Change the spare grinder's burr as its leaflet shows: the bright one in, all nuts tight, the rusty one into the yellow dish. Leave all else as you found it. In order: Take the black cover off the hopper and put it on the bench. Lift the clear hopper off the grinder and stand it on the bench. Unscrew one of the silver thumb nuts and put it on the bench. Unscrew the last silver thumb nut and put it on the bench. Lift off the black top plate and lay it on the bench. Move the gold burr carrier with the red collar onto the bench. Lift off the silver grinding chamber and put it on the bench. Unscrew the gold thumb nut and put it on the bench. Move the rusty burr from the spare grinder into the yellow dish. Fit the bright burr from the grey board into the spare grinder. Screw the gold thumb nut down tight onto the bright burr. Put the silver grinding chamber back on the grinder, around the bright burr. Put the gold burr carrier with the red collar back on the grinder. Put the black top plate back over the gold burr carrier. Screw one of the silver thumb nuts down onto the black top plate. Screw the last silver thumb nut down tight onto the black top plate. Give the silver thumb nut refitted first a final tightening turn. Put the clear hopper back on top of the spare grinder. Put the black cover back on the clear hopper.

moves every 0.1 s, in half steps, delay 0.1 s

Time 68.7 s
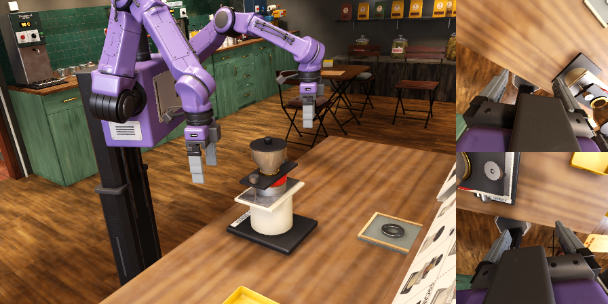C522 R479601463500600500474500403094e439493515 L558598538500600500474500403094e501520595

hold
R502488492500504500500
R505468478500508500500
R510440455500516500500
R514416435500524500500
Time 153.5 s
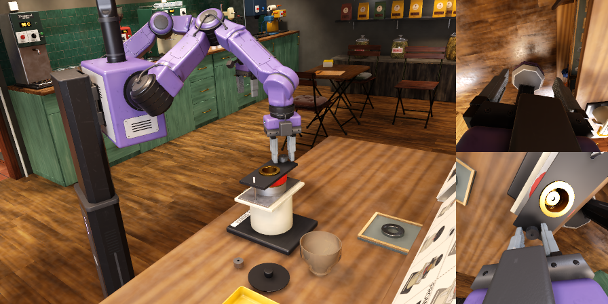C522 R531610496500600500400500497037e487521558 L514598646500600500552500415094e433520644

R500500500500646500500
R500500500500646500500e502510510
R500498500500646500500
R500498500500644500500e501508507
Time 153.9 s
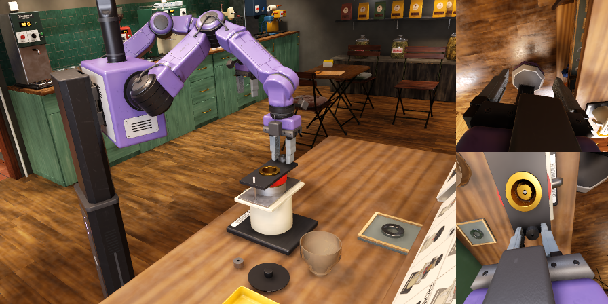C522 R531610495500600500429500570037e488522559 L514598646500600500552500415094e433520644

R500500500500636500500
R500500500500600500500
hold
hold
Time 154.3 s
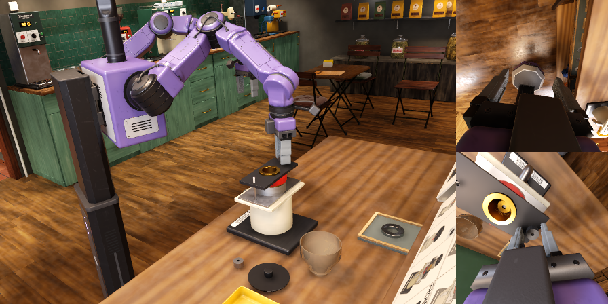C522 R531610495500600500490500599037e488523559 L514598646500600500552500415094e433520644

R497500501500506500463
hold
hold
hold
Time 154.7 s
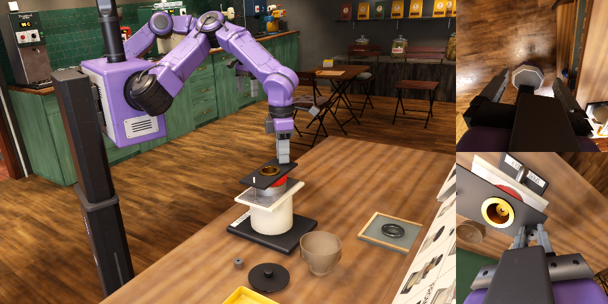C522 R531610496500600501495500600023e488522559 L514598646500600500552500415094e433520644

R500500500
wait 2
R500500500500456500500e501504503
R500500500500412500500
R500500500500374500500e500500500
R500500500498362499500
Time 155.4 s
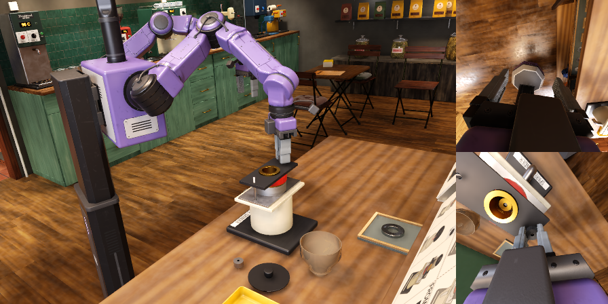C522 R531610496500600501469499595023e488523559 L514598646500600500552500415094e433520644

R500500500498356499500e498496499
R500500500500356500500
R500500500500356500500e497494496
R500500500500356500500e497494496
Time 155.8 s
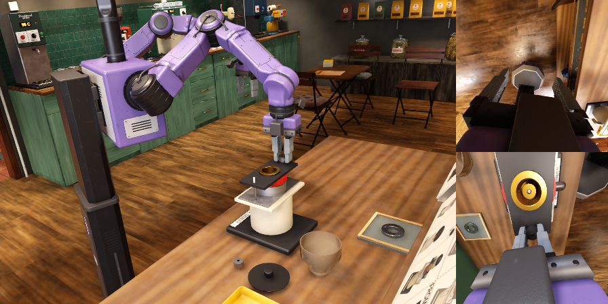C522 R531610496500600500410500545023e487522559 L514598646500600500552500415094e433520644

R500500500500354500500e496496498
R500500500501354498500
R500500500501354498500e498492495
R500500500501356498500
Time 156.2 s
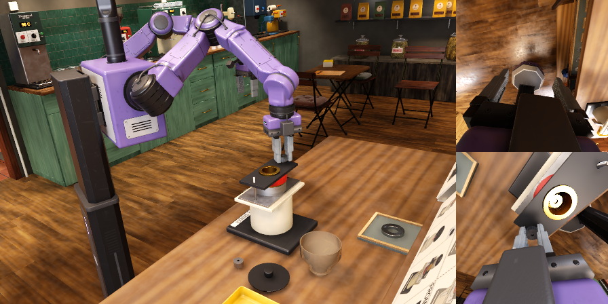C522 R531610496500600500406500466023e487521558 L514598646500600500552500415094e433520644

R500500500501356498500e498490495
R500500500501356498500
R500500500500356500500e496488491
R500500500500356500500e496488491
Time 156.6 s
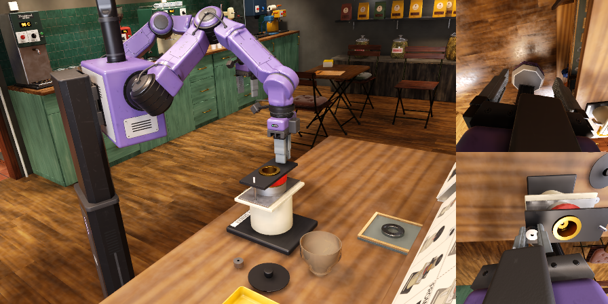C522 R531610496500600500459500409023e487519557 L514598646500600500552500415094e433520644

R500500500500354500500
R500500500500354500500e495486488
R500500500500354500500e495486488
R500500500500356500500
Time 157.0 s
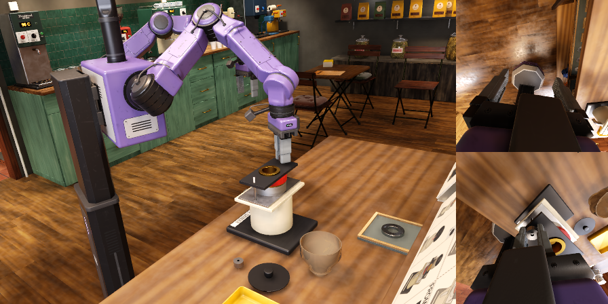C522 R531610496500600500537500407023e486517555 L514598646500600500552500415094e433520644

R500500500500356500500e497484485
R500500500500356500500
R500500500500354500500e495482484
R500500500500362500500
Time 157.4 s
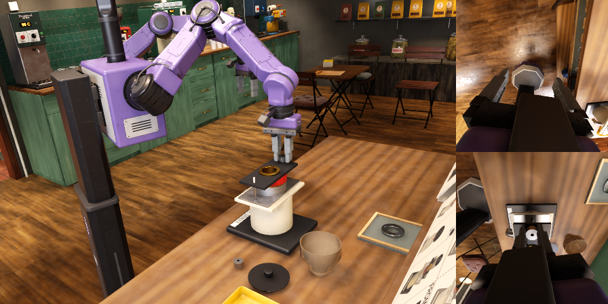C522 R531610496500600500593500462023e485514552 L514598646500600500552500415094e433520644

R500500500500400500500
R500500500500450500514
R500500500500522500500e502506505
R500500500500580500500
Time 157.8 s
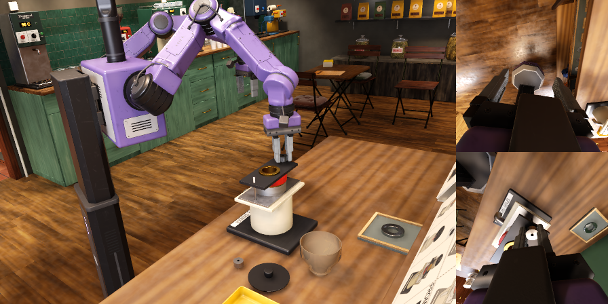C522 R531610496500600500599500512036e484511550 L514598646500600500552500415094e433520644

R500498500500620500500e507522522
R500500500500638500500
R500500500500644500500e508522520
R500500500500644500500
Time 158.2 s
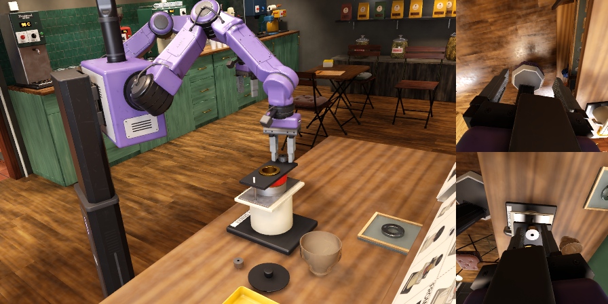C522 R531610496500600500588500452037e485514552 L514598646500600500552500415094e433520644

R500500500502644501500e505518516
R500500500500644500500
R498500499500646500500e506518514
R500498500500646500500
